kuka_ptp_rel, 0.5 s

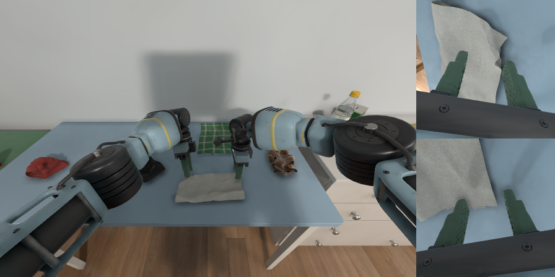R joints 116 10 -119 56 -67 73 -51, 596 -118 825, -14 -1 -99, 99 1 -14, 45. L joints 102 -5 -76 16 90 -103 -70, 581 76 846, -44 -16 -88, 90 -7 -44, 45. Torso joints 421. Base. Head 0 40. Camera 191 -1 1339, 77 0 -64, 0 -100 0

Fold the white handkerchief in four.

R: PTP_REL {A1 0.17, A2 -0.46, A3 -0.97, A4 -0.14, A5 -3.89, A6 -5.76, A7 1.57}
L: PTP_REL {A1 0.03, A2 0.74, A3 0.19, A4 1.73, A5 0.08, A6 -0.25, A7 1.06}
